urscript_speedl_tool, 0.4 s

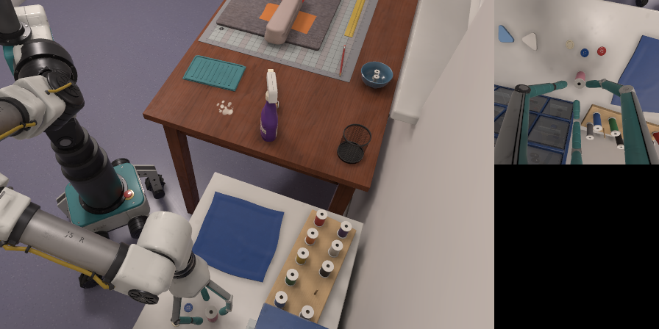R -79 885 194, 19 97 -17, 66 1 75, 45, tips 0 -29 199, 25 14 199, -25 14 200. Base. Camera 971, 0 84 55, 100 -1 0

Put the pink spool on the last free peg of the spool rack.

speedl(in_tool([0.024, 0.002, 0.079, 0.00, 0.00, 0.00]), a=5)
rq_move(187)
set_thumb([0.000, 0.000, 0.000])
set_index([0.000, 0.000, 0.000])
set_middle([0.000, 0.000, 0.000])
set_base([0.000, 0.000, 0.000])
